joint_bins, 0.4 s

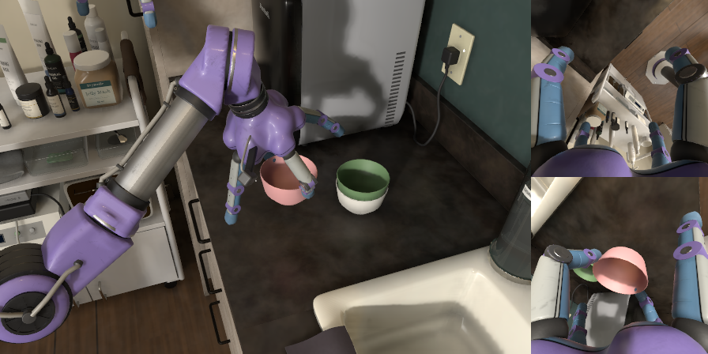R joints 39 21 85 62 -129 -36, 727 -434 143, 36 -7 -93, 20 98 0, 93, tips 0 -56 179, 130 0 171, 0 56 179, -121 0 175. L joints 95 -23 18 122 148 -151, 725 -44 364, 0 0 -100, -42 -91 0, 195, tips 0 110 179, 110 0 179, 0 -110 179, -110 0 179. Camera 272 -867 680, 51 55 -66, 71 -70 -4

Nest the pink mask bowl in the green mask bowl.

181 122 42 87 178 72 102 128 128 128 129 128 127 128 128 128 129 128 128 128 128 128 128 128 128 255 128 128 128 128 128 128 128 128 128 128 128 128
